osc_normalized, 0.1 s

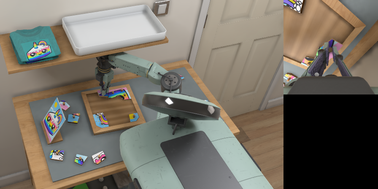R 807 14 61, 0 0 -100, 88 47 0, 9. Base. Camera -504 512 1463, 62 -34 -71, -40 -91 9

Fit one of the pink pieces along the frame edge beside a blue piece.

[0.000, 0.000, -0.012, 0.000, 0.000, 0.000, 0.90, 0.000, 0.000, 0.000]
